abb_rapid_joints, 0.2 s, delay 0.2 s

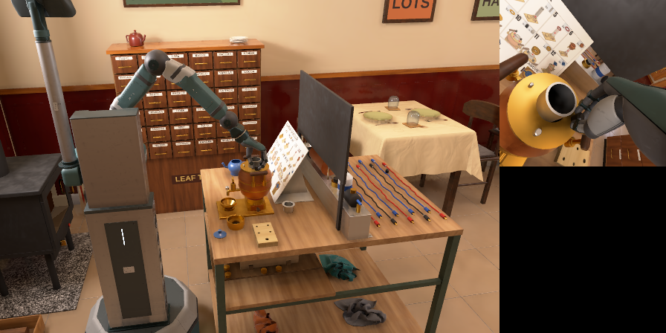R joints 104 32 104 7 -10, -80 -581 237, -11 2 -99, -11 -99 0, 11, tips 15 34 124, 21 60 125, 4 59 125. Torso joints 703. Base. Camera -1606 -315 974, 89 -14 -43, -16 -99 -1
MoveAbsJ [104.4,31.8,104.1,6.8,-10.4], vmax, fine, tool0;
g_MoveTo 10.7;
Set_thumb [15.3,33.5,124.2];
Set_index [21.3,59.6,124.9];
Set_middle [3.7,58.8,124.9];
Set_torso [702.8];
Set_base [0.0,0.0,0.0];

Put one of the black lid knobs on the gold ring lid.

MoveAbsJ [104.4,31.5,103.9,7.3,-10.4], vmax, fine, tool0;
g_MoveTo 0.0;
Set_thumb [16.4,42.0,121.7];
Set_index [20.6,52.0,122.3];
Set_middle [4.0,57.6,123.6];
